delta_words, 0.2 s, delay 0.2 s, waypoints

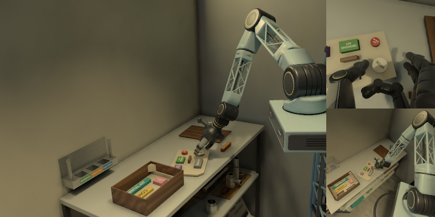R 152 784 1679, -48 82 31, 50 -3 86, 95, tips 0 -43 176, 30 76 178, 0 75 179, -30 -25 119. Camera 838, -2 31 95, 100 6 0

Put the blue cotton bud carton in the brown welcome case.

R up 5 tipaway 0 open 1t500504500i500500500m500501499r500500501
